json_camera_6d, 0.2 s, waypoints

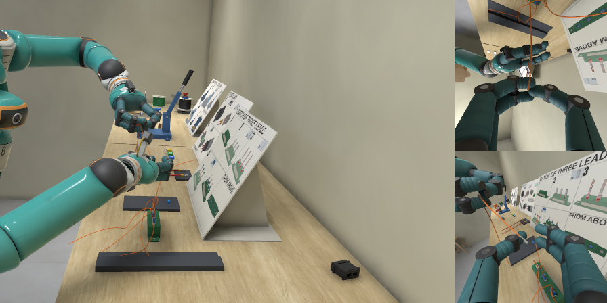R -162 25 1028, 22 -10 97, 92 36 -18, 12, tips 0 -15 145, 12 14 147, -12 13 147. L -190 -55 1033, 48 64 -60, 81 -6 58, 0, tips 0 5 129, 12 -2 130, -12 -2 130. Base. Camera 435, 9 -97 -22
{"right": {"position": [-0.162, 0.025, 1.028], "rotation": [0.327, -0.930, -0.169, 0.918, 0.355, -0.177], "gripper": 0.012, "thumb": [0.000, -0.015, 0.145], "index": [0.012, 0.014, 0.147], "middle": [-0.012, 0.013, 0.147]}, "left": {"position": [-0.190, -0.055, 1.033], "rotation": [-0.334, 0.762, 0.554, 0.813, -0.064, 0.579], "gripper": 0.000, "thumb": [0.000, 0.005, 0.129], "index": [0.012, -0.002, 0.130], "middle": [-0.012, -0.002, 0.130]}, "base": [0.000, 0.000, 0.000]}

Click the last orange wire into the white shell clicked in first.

{"right": {"position": [-0.164, 0.025, 1.026], "rotation": [0.322, -0.931, -0.174, 0.905, 0.356, -0.233], "gripper": 0.011, "thumb": [0.000, -0.015, 0.145], "index": [0.012, 0.014, 0.147], "middle": [-0.012, 0.013, 0.147]}, "left": {"position": [-0.190, -0.055, 1.033], "rotation": [-0.334, 0.762, 0.554, 0.813, -0.064, 0.579], "gripper": 0.000, "thumb": [0.000, 0.002, 0.127], "index": [0.012, 0.001, 0.128], "middle": [-0.012, 0.001, 0.128]}, "base": [0.000, 0.000, 0.000]}
